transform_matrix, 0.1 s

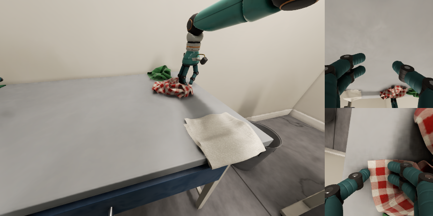R 672 -279 777, 1 1 -100, -34 94 0, 28, tips 0 -23 146, 12 22 146, -12 22 147. L 489 295 901, 11 -38 -92, 99 5 9, 43, tips 0 31 146, 12 -30 147, -12 -30 146. Base. Head -14 34. Camera 188 -22 982, 80 -20 -56, -25 -97 0
right matrix: -0.939 -0.344 0.006 0.672 -0.344 0.939 0.007 -0.279 -0.008 0.004 -1.000 0.777; gripper: 0.028; thumb: 0.000 -0.023 0.146; index: 0.012 0.022 0.146; middle: -0.012 0.022 0.147
left matrix: -0.007 0.994 0.105 0.489 0.923 0.047 -0.381 0.295 -0.384 0.095 -0.918 0.901; gripper: 0.043; thumb: 0.000 0.031 0.146; index: 0.012 -0.030 0.147; middle: -0.012 -0.030 0.146
base: 0.000 0.000 0.000
head: -0.248 0.599

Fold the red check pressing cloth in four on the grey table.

right matrix: -0.939 -0.343 0.006 0.672 -0.343 0.939 0.005 -0.279 -0.007 0.002 -1.000 0.774; gripper: 0.016; thumb: 0.000 -0.014 0.143; index: 0.012 0.016 0.145; middle: -0.012 0.015 0.145
left matrix: -0.007 0.994 0.105 0.489 0.923 0.046 -0.381 0.295 -0.384 0.094 -0.919 0.901
